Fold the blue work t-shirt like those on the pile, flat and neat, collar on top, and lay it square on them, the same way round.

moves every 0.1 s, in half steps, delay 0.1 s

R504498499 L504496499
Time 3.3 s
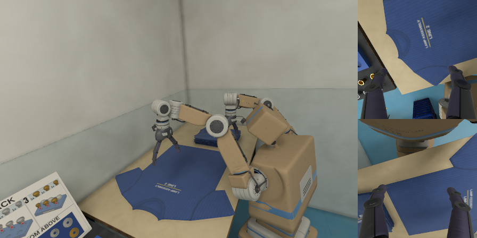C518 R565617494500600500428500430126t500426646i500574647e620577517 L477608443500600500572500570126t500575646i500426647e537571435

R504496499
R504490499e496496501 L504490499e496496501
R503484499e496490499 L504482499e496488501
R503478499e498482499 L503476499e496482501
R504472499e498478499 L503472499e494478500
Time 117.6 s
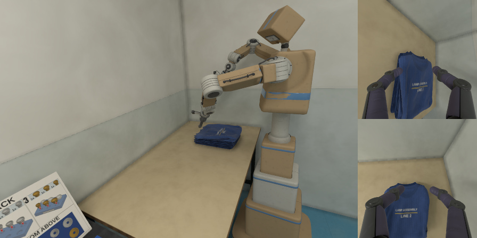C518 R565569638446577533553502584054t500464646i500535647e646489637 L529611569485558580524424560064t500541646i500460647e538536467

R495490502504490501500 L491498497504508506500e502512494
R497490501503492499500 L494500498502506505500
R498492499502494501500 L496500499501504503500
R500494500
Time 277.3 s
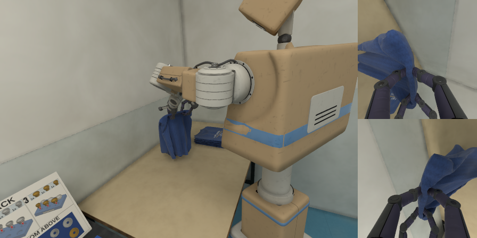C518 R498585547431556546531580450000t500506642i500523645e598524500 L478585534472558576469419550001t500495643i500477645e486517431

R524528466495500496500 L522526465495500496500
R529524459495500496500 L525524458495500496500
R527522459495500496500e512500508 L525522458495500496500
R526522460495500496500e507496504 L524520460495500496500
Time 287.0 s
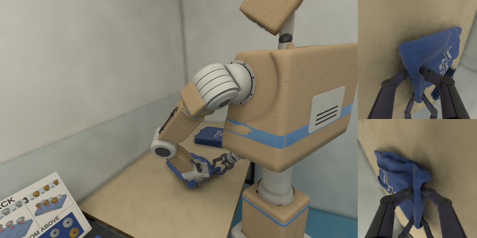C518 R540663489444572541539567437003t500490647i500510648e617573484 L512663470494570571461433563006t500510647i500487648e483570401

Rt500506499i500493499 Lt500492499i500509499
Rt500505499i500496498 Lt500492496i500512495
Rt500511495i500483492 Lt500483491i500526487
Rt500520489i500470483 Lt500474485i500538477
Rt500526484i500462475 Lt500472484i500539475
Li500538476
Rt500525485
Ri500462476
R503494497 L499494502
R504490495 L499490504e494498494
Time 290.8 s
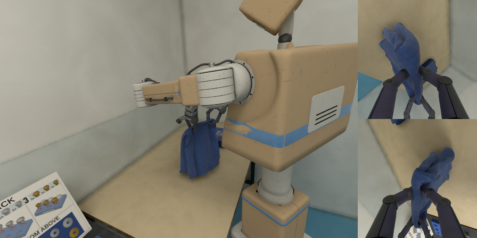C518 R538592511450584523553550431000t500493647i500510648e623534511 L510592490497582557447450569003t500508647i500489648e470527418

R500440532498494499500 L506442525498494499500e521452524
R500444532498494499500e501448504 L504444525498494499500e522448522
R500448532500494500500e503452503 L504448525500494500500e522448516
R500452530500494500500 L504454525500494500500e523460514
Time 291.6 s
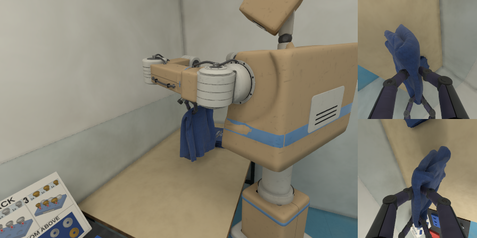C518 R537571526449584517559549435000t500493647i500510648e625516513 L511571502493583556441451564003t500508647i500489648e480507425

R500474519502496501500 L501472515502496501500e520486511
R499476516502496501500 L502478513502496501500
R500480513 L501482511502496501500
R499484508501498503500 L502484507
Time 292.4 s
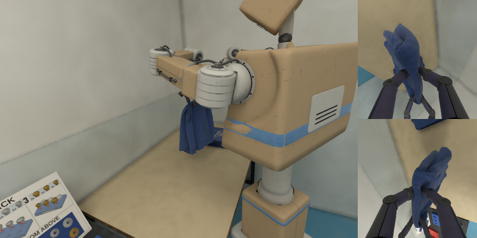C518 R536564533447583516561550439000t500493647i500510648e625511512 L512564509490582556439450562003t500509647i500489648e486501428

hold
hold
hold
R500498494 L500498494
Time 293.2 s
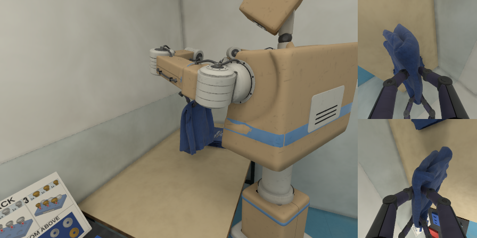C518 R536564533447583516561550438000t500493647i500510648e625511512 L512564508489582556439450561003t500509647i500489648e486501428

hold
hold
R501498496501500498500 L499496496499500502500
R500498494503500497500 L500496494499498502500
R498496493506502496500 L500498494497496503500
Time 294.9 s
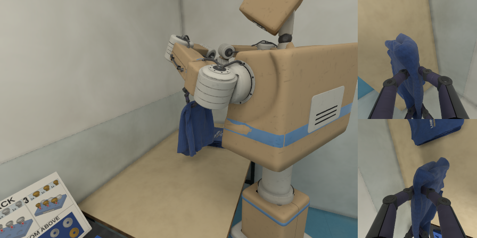C518 R535564530463587534561550439000t500493647i500510648e613501506 L510564506472586542439450561003t500508647i500489648e502493432

L500498494
hold
R501496496 L499498496
hold
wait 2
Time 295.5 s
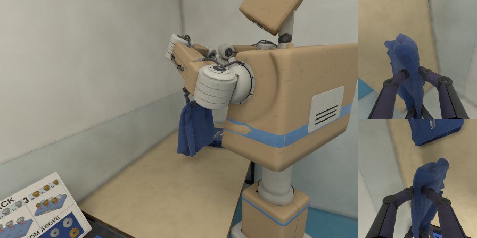C518 R535564530463587534562550439000t500493647i500510648e613501506 L510564506471586542439450561003t500508647i500489648e503492432

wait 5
R501498496503502499500e493494496
R501498496503504497500e488488492 Le510494501
R499496496504504495500e483486488 L499498496499498502500e513492498
R499496496506504494500 Le515490499
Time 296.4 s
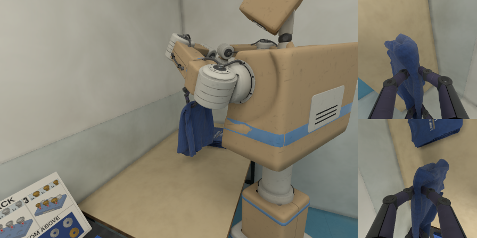C518 R535564530465587536561550439000t500493647i500510648e612499505 L510564506471586542439450561003t500508647i500489648e503492432

R501496496506506494500e478488484
R501496496506506494500
R499496496506506494500e477488481 L499496496e508496501
R499496496506504494500 L499496496497500501500e513492498
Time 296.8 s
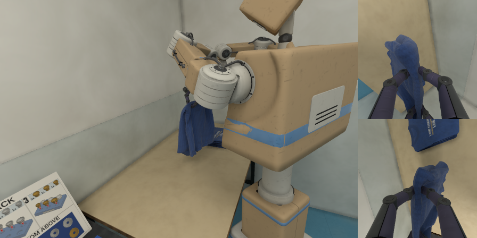C518 R535564530472586542561550438000t500493647i500510648e607495501 L510564506470586541439450561003t500508647i500489648e506489432

R502496494506504496500e480490485
R503498497506504496500 L501496496500498500500
hold
L499498496500500500500
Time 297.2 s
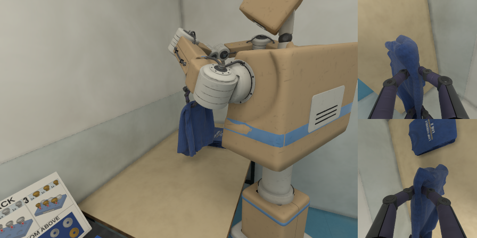C518 R535564530475586545561550439000t500493647i500510648e604494499 L510564506469586540439450561003t500508647i500489648e507488432

hold
R501496496
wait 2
B500499500
B502494502
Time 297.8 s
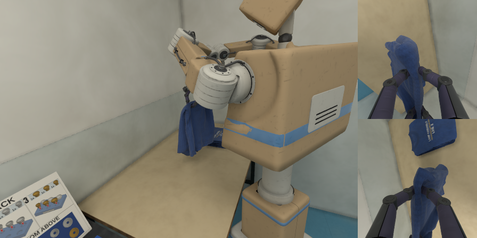C518 R535563530475586545561550439000t500493647i500510648e604494499 L510564505470586540439450561003t500508647i500489648e507488432

B504487505
B507481507
B509475510
B511468512
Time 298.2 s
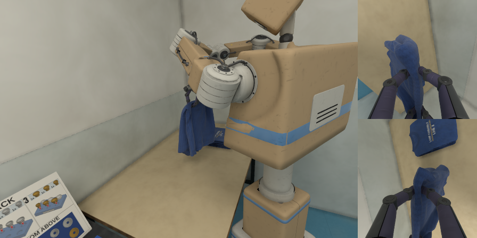C518 R536563533475586545562550440000t500493647i500510648e606494503 L511564508469586540438450560003t500508647i500489648e510488435

B513462514
B515458516
B517452518
B518447520
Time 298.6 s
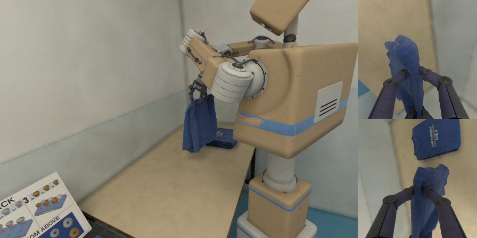C518 R541563544473586544565550442000t500493647i500510648e612494517 L518564518467586539435450558003t500508647i500489648e519488445

B520443521
B521441522
B522438524
B523435525
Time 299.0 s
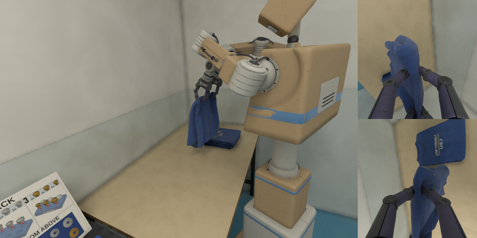C518 R549564565470586542569550447000t500493647i500510648e623494545 L527564537465586536431450553003t500508647i500489648e536488466

B524433525
B525431526
B524432526
B524433525
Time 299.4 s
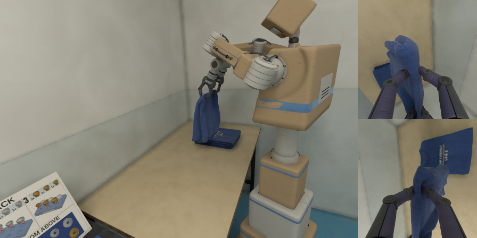C518 R555563583467586540572550452000t500493647i500510648e629494566 L535564554462586534428450548003t500508647i500489648e546488481

B524433525
B523435525
B522439523
B521441522
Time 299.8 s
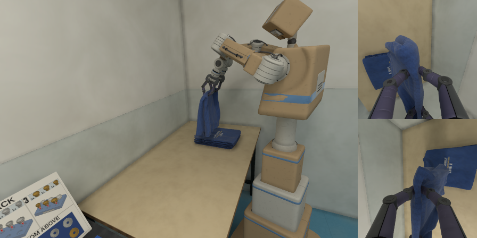C518 R560564608463586536576550458000t500493647i500510648e636494599 L543564577459586530424450542003t500508647i500489648e562488508

B520443522
B518448520
B517453518
B515458516
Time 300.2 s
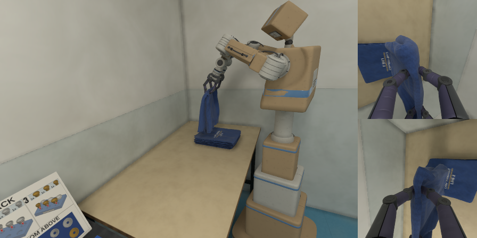C518 R562564624461586534578550463000t500493647i500510648e638494617 L547564592458586528422450537003t500508647i500489648e569488522

B512463513
B510469511
B509476509
B507482507
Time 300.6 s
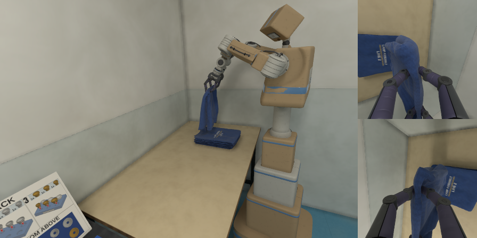C518 R564564637460586533580550466000t500493647i500510648e639494633 L550564604457586526420450534003t500508647i500489648e574488534

B504488505
B501494502
hold
hold
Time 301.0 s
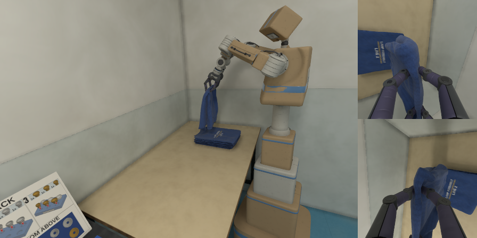C518 R564564641460586532580550467000t500493647i500510648e640494638 L550564608456586525420450533003t500508647i500489648e576488539

hold
hold
hold
hold
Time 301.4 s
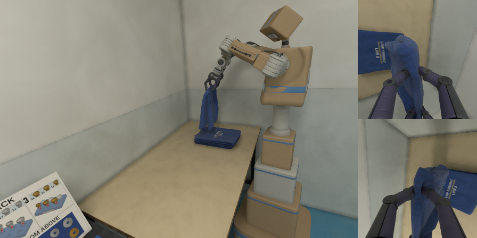C518 R564563641460586532580550467000t500493647i500510648e640494638 L551564608456586525420450533003t500508647i500489648e576488539

hold
hold
hold
hold
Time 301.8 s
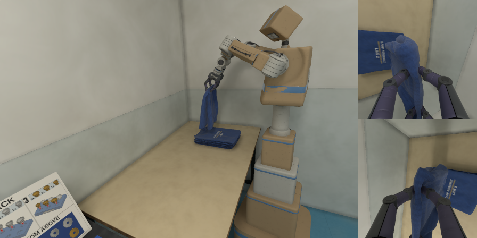C518 R564563641460586532580550467000t500493647i500510648e640494638 L551564608456586525420450533003t500508647i500489648e576488539

hold
hold
hold
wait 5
R501498498 L499496497
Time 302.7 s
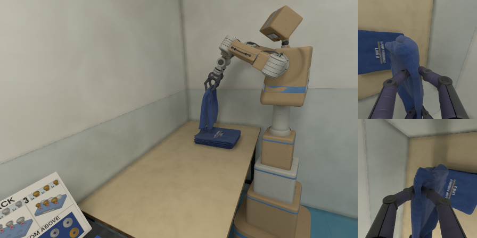C518 R564564641460586532580550467000t500493647i500510648e640494638 L551564608456586525420450533003t500508647i500489648e576488539

R496498499501500503500 L494496498501500503500
R492498499501500504500e498500495 L490496499502502505500
R489496501502502507500 L487496500502502505500
R484496503504502508500 L482496502504502506500
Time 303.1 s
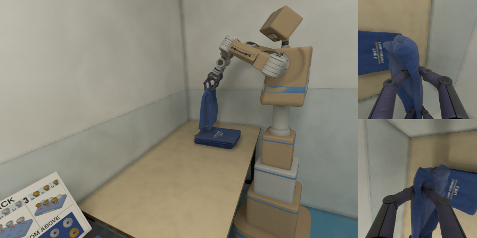C518 R562564641458585532579552467000t500493647i500510648e640494638 L549564609455585526421448533003t500508647i500489648e576489539

R482496504504502508500 L476496502504502508500
R475496504505502510500 L472496503505502510500
R472496507504502512500 L468496506506502513500
R468498508506504513500 L464498507506502513500
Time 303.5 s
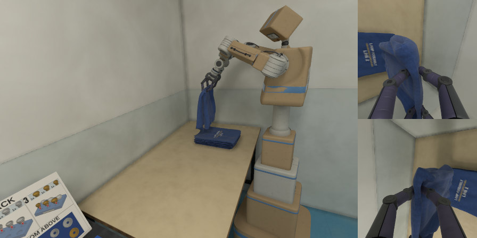C518 R556563643452580536574559467000t500493647i500510648e638495636 L542563611449581530426441533003t500509647i500489648e574490538

R465498509507504515500 L461498510506502515500
R463496509507504515500 L458496511507504515500
R463496510507504515500 L457496513507504515500
R463498510507504515500 L456498510507504515500
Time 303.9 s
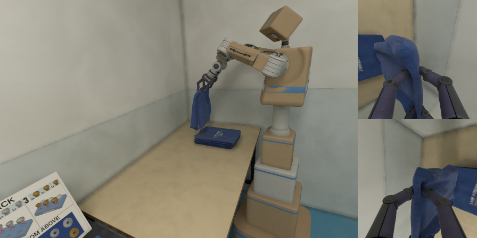C518 R548563645446574541567567468000t500493647i500509648e636498634 L533563613443574535433433532003t500509647i500489648e573492538

R463500510507502515500 L458498511509504516500e483528500
R460502512509502518500 L455500514509504516500e481534500
R455506514511504518500 L450506517509504518500
R457512515509504518500 L452512515509504518500
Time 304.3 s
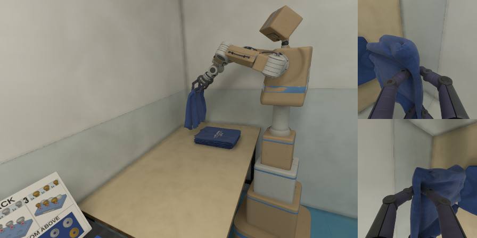C518 R537564649438563547557577471000t500492647i500509648e631504629 L521564618435564541443423529003t500509647i500489648e569498538

R464516513507504515500 L459516514509504516500e485544501
R478522507506502513500 L474522508508502513500
R491528501505500510500 L489530501506500508500
R502538501504500506500 L500538500502500505500
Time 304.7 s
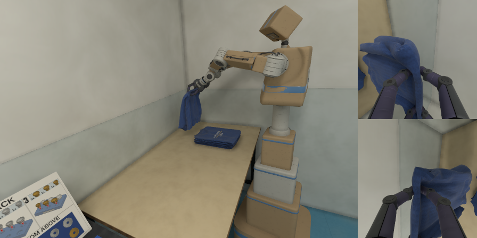C518 R531569651434556551550582473000t500492647i500509648e629510625 L514569620430556545450417527003t500509647i500489647e567504538

R507546498 L505546498e493550502
R515548494 L511548493
R520544490498500499500 L517544487501500498500
R528538486497500497500 L527538484499500496500
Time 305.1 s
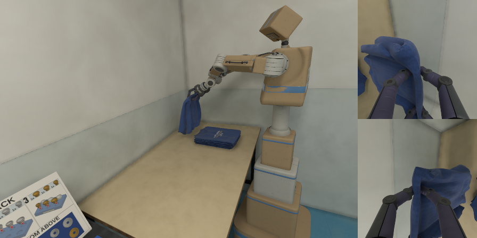C518 R532579650434554551549584474000t500492647i500509648e628517625 L515579620430555545451417526003t500509647i500489647e566512539

R536538483498500495500 L532536481498500495500
R536532483498500495500 L534532482498500495500
R536528483498500495500 L536530481498500495500
R538526481498500495500 L537528479498500495500
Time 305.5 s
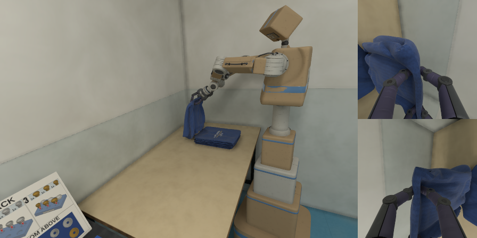C518 R538587647435558550551581473000t500492647i500509648e630519628 L521587616432558545448419527003t500509647i500489647e565515538

R539526480496500492500 L539524478496500494500
R541526480496502492500 L539524478496500494500
R541526478496502492500 L537524479496500492500
R539526478496500492500e500504500 L537526479496498492500
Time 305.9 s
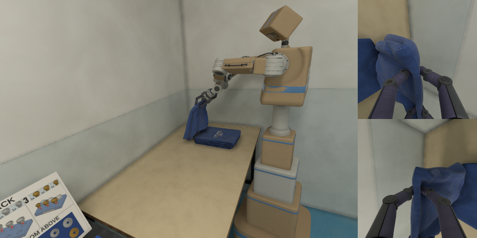C518 R546594643439562549555578470000t500492647i500509648e631520631 L530594612435563543445422530003t500509647i500489648e564517537

R536524481496500494500 L537526479498498495500
R538524481498500495500 L539526480498500495500
R538526481498500493500 L537526479496500492500
R536526481496500492500 L537526479496500492500
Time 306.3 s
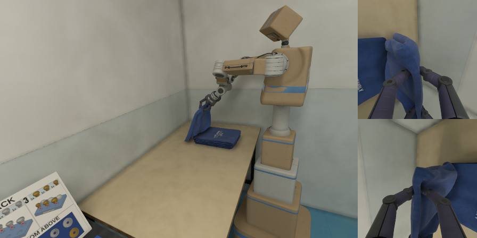C518 R554600639441566547559575469000t500492647i500509648e632521633 L537600608438567542441426531003t500509647i500489648e564520537

R537526479496500492500 L537526479496500494500e508510507
R539526480498500495500 L537526479496500494500e504512506
R536526481498500495500 L534526480496500494500e504520501
R536530481496500492500 L536528481498500495500e507518504
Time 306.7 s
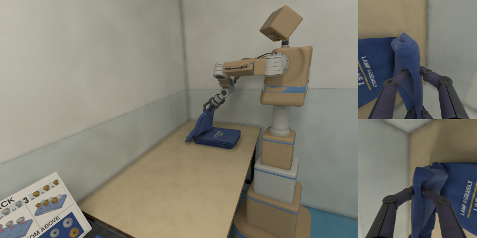C518 R563608634445570545563571467000t500492647i500509648e632525634 L546608603442571539437430534003t500509647i500489648e565524538

R536528481496502492500 L536528481498500495500e507518504
R536528481 L536528481498500495500
R536530481498500495500 L537530479498498495500
R536530481498500495500 L535530478498498495500
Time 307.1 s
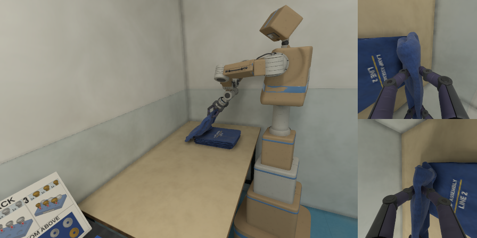C518 R569614630448573544565568465000t500492647i500509648e633528634 L553614600444574538435433535003t500509647i500489648e566527538

R536530483498500495500 L534530480498500495500
R534530482498500495500 L534530482498500495500
R534530482498500495500 L534530482496500494500
R534530482498500495500 L534530482496500494500
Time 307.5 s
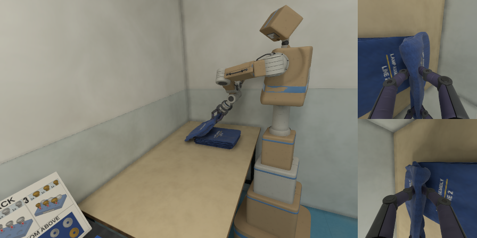C518 R577622626451576542568564464000t500493647i500509648e634534633 L561622595447577536432436536003t500509647i500489648e568534539

R534532480498500495500 L534532480498500495500
R534530480498500495500 L532530479498500495500
R534530482498500493500 L532530481498500495500
R534532482496500492500 L534532482496500492500
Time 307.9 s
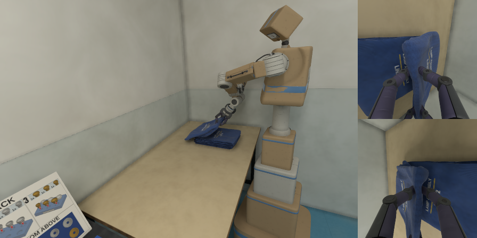C518 R584629623453579541570561462000t500493647i500509648e634538632 L567629592450579535430439538003t500509647i500489648e570538539

R532532481496500494500 L534532480496500492500
R534530482498500495500 L532530481498500495500e506534489
R534530482498500495500 L534530482498500495500
R534530480498500495500 L534530480498500495500
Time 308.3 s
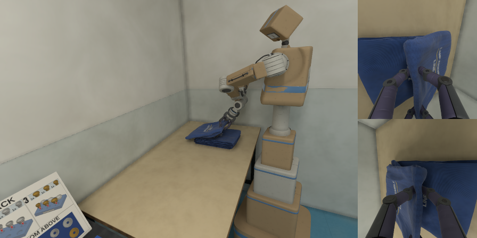C518 R590636619457582539573557461000t500493647i500510648e635543631 L574636588454582533427443539003t500509647i500489648e572544538

R534530480498500495500 L534530480498500495500
R534528482498500495500 L534528482498500495500
R534526482498500495500 L534526482498500495500e510528491
R531522483498500495500 L529522483498498495500e505532485
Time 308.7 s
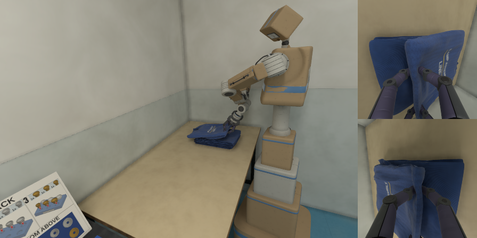C518 R598644615460584537575553460000t500493646i500510648e637550629 L582644584457585531425447541003t500508647i500489648e575552537

R529520484498500495500 L527520484498498495500
R524516487498500495500 L524516485498500495500
R521514488498500495500e500504494 L521514488498502495500
R518510491498500495500 L518510489498500495500
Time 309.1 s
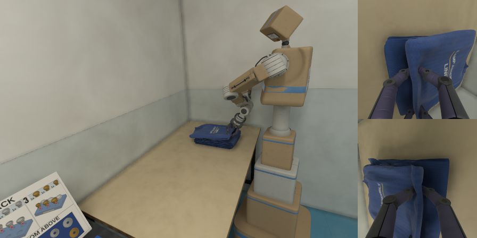C518 R604649612464586535577549459000t500493646i500510648e638552628 L587649581460587529423451542003t500508647i500489648e577556535

R513506492 L514506490
R511506493499500497500 L511504493499500497500
R508502496 L508502496
L503500497
